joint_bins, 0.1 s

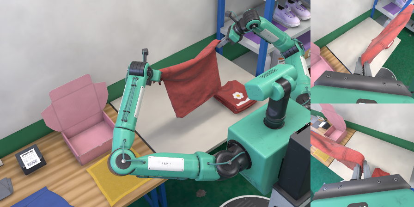R joints 94 43 -45 110 -91 97 -152, 554 -165 1247, 53 42 -74, 62 -78 1, 8. L joints 121 60 -83 105 118 -75 -3, 553 231 1246, 40 -55 -74, -81 -58 0, 3. Torso joints 548. Base. Camera -510 846 2243, 63 -36 -69, -56 -82 -9

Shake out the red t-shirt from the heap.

129 128 128 127 128 128 128 19 128 127 128 127 128 127 128 14 128 128 128 128
